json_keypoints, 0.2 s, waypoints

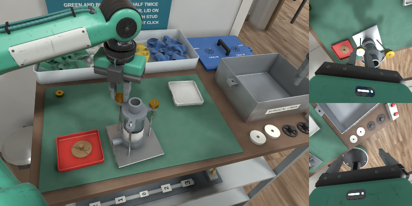R 570 -221 259, 0 0 -100, 0 -100 0, 110. L 486 286 176, -1 0 -100, -8 -100 0, 23. Base. Camera 77 190 591, 70 1 -72, 13 -98 12
{"right": {"points": [570.8, -220.6, 379.4, 570.5, -155.7, 259.4, 570.5, -285.7, 259.5]}, "left": {"points": [486.9, 286.4, 296.2, 484.4, 264.5, 176.3, 487.9, 307.4, 176.1]}, "base": [0.0, 0.0, 0.000]}

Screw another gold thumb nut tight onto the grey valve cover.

{"right": {"points": [570.5, -220.5, 379.5, 570.4, -155.6, 259.4, 570.3, -285.6, 259.5]}, "left": {"points": [487.0, 287.8, 294.4, 478.4, 272.1, 174.6, 495.5, 300.4, 174.3]}, "base": [0.0, 0.2, 0.000]}
